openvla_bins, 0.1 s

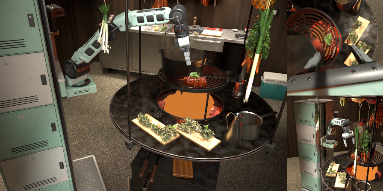R 221 -185 1196, 30 81 51, -12 56 -82, 90. Camera 776, 1 -88 -48

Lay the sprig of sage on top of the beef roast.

128 128 128 128 128 128 209
